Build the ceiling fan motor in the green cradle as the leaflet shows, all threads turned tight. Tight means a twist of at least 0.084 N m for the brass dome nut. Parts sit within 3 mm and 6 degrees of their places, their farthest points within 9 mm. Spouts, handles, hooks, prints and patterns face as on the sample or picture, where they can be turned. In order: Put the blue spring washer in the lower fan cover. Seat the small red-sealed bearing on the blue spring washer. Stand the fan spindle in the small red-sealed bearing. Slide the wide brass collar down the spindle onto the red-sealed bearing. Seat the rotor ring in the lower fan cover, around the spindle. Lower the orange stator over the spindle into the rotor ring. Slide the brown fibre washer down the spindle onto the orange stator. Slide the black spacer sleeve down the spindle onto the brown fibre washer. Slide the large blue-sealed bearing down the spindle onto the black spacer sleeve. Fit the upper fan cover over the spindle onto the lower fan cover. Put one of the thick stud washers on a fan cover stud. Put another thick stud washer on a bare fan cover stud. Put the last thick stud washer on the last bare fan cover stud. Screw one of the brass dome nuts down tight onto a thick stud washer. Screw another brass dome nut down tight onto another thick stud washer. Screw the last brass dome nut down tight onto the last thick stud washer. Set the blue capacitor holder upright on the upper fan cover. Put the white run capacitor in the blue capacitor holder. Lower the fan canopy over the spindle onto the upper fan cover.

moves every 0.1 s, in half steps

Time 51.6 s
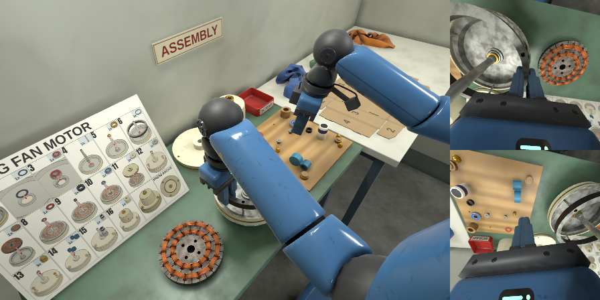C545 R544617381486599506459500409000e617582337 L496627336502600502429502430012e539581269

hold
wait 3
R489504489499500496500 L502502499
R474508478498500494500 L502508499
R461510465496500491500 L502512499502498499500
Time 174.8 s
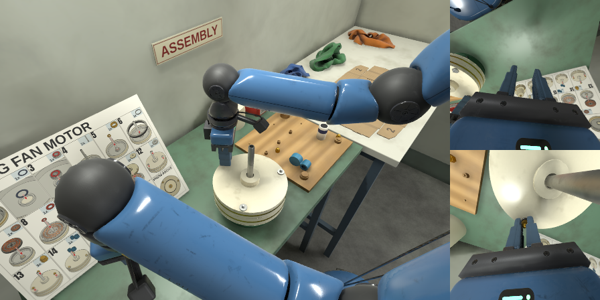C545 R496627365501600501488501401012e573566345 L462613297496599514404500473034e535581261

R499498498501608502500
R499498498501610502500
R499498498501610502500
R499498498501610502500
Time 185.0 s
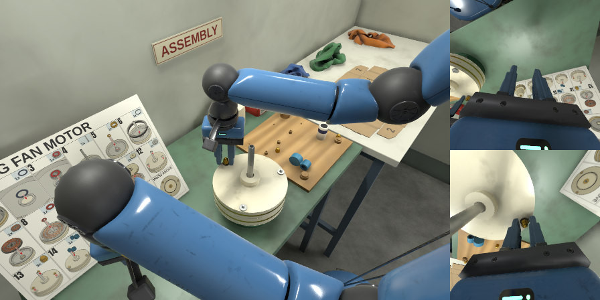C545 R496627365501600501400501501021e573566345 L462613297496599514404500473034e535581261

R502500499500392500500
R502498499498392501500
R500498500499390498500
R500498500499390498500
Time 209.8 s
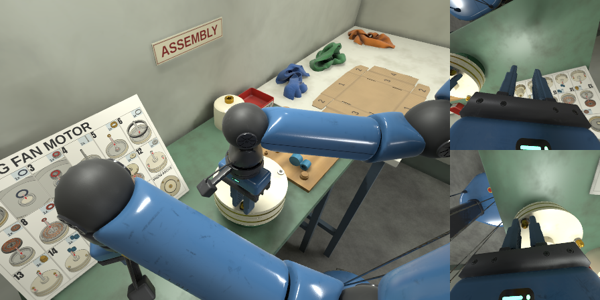C545 R506627331500600500418500557021e585574332 L462613297496599514404500473034e535581261

R499500498498390501500
R500498500498390501500
R501498502500390500500
R500500500500390500500
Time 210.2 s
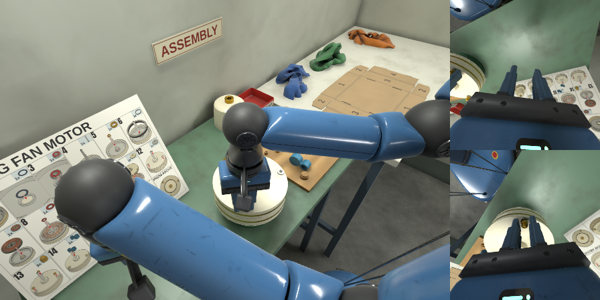C545 R506627331500600500401500488021e585574332 L462613297496599514404500473034e535581261

R500500500500390500500
R500500500500390500500
R502500499500392500500
R502500499500392500500
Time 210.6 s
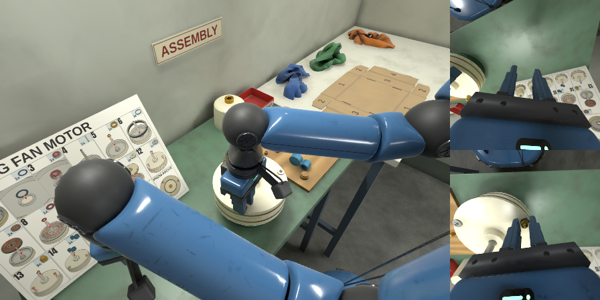C545 R506627330500600500451500413021e585574332 L462613297496599514404500473034e535581261

R500500500500390500500
R500498500500390500500
R500498500500390500500
R500500500500390500500
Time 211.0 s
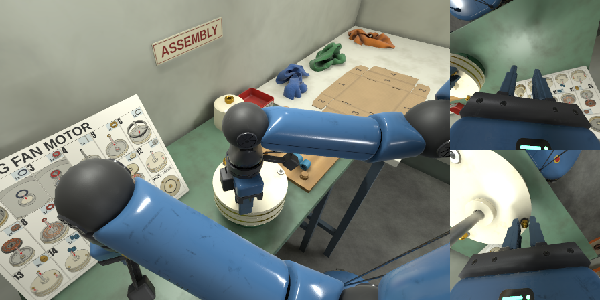C545 R506627331500600500532500405021e585574332 L462613297496599514404500473034e535581261

R500500500500390500500
R500500500500390500500
R500500500500390500500
R500498500500392500500
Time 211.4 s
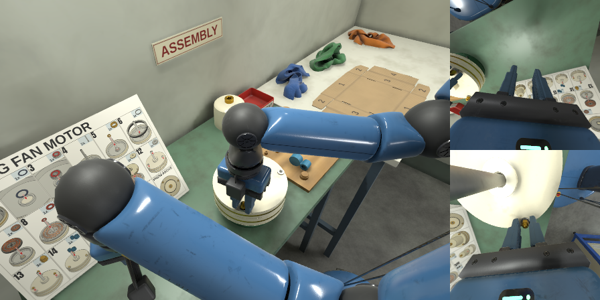C545 R506627331500600500587500452021e585574332 L462613297496599514404500473034e535581261

R500498500500390500500
R500500500500390500500
R502500499500390500500
R502500499500390500500
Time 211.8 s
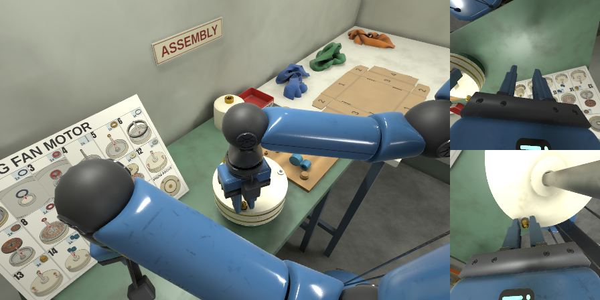C545 R506627330500600500591500542021e585574332 L462613297496599514404500473034e535581261

R500500500500404500500
R500500500500426500500
R500498500498452501500
hold
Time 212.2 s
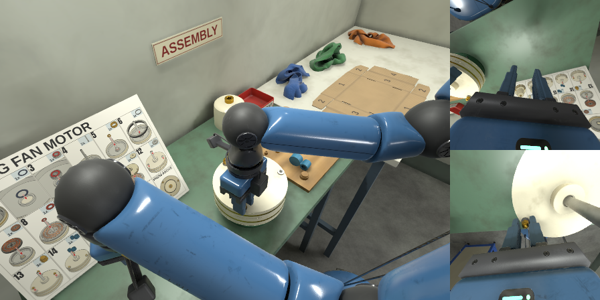C545 R506627330500600499560500580021e585574332 L462613297496599514404500473034e535581261

R500500500500496500500
hold
R500500500500500500479
hold
hold
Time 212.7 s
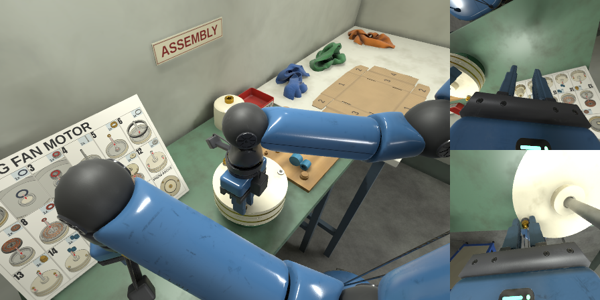C545 R506627331500600500560500580013e585574332 L462613297496599514404500473034e535581261

hold
hold
hold
R500498500500526500500
R500498500500570500500
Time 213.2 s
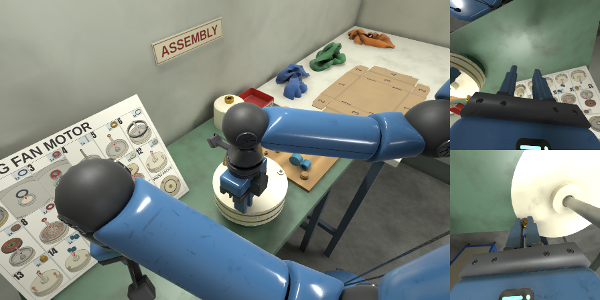C545 R506627331500600500566500575012e585574332 L462613297496599514404500473034e535581261

R500498500500600500500
R499498498500608500500
R499498498500608500500
R499498498500610500500
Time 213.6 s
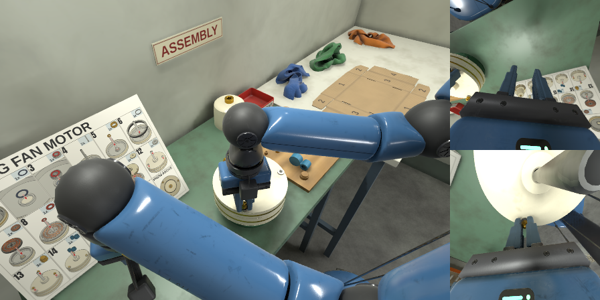C545 R506627331500600500600500506012e585574332 L462613297496599514404500473034e535581261

R499498498500610500500
R499498498500610500500
R499498498500610500500
R499498498500610500500
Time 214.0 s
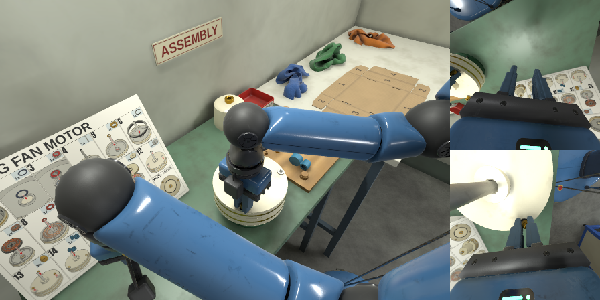C545 R506627331500600500571500430012e586574332 L462613297496599514404500473034e534581261

R499498498500610500500
R499498498500610500500
R499498498500610500500
R499498498500610500500
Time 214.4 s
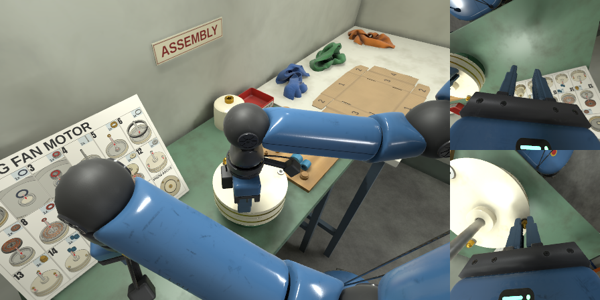C545 R506627331500600500495500400012e586574332 L462613297496599514404500473034e535581261

R500498500500610500500
R500498500500608500500
R500498500500608500500
R500498500500610500500
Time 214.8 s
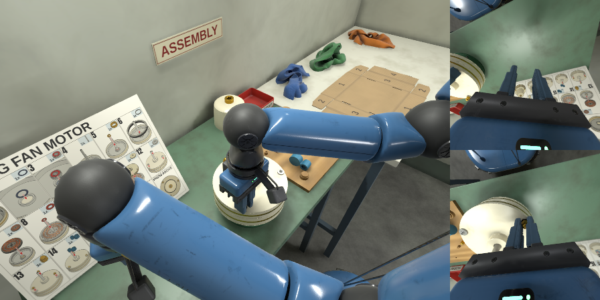C545 R506627331500600500423500436012e585574332 L462613297496599514404500473034e534581261

R500498500500610500500
R500498500500610500500
R500498500500610500500
R500498500500610500500
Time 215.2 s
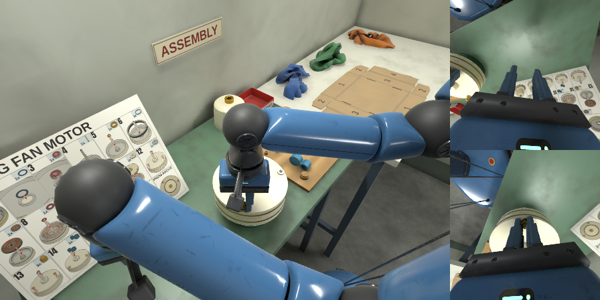C545 R506627331500600500401500515012e585574332 L462613297496599514404500473034e534581261

R500498500500610500500
R500498500500610500500
R500498500500598500500
R500498500500576500500
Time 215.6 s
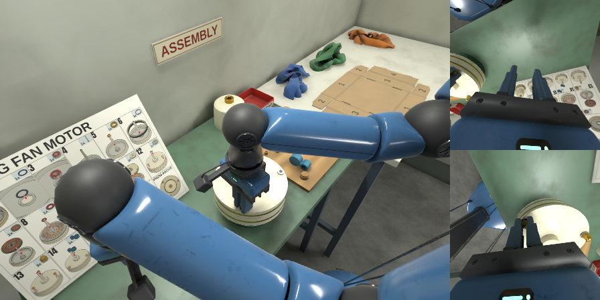C545 R506627331500600500442501581012e585574332 L462613297496599514404500473034e535581261

R500498500500548500500
R500498500501520502500
hold
R500498500500500500500
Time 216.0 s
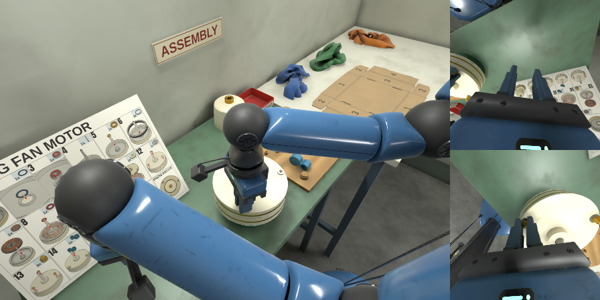C545 R506627331500600500461500592012e585574332 L462613297496599514404500473034e535581261

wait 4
R500496500
hold
hold
R500496500500500500510
R500496500500500500509
hold
hold
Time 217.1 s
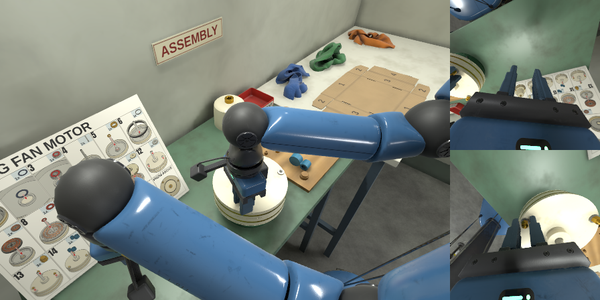C545 R505626331500600500461500592022e585574332 L462613297496599514404500473034e535581261

hold
hold
R500500500500476500500
R500500500500430500500
R500500500500400500500
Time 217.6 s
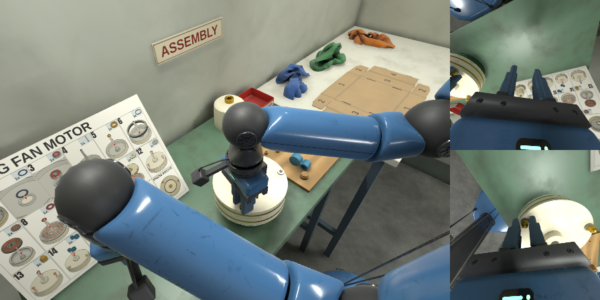C545 R505626331500600500440500580021e585574332 L462613297496599514404500473034e535581261

R502500499500392500500
R502500499500390500500
R500500500500390500500
R500498500500390500500
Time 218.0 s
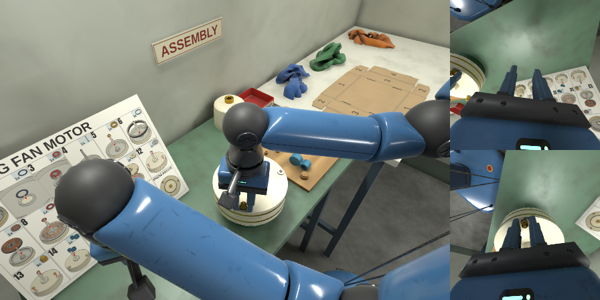C545 R506627331500600500402500519021e585574332 L462613297496599514404500473034e535581261

R500498500500390500500
R500500500500390500500
R500500500500392500500
R500500500500390500500
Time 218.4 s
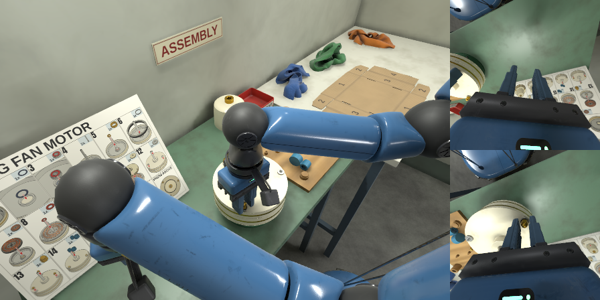C545 R505627331500600500420500440021e585574332 L462613297496599514404500473034e535581261

R500500500500390500500
R500498500500390500500
R500498500500390500500
R500500500500390500500
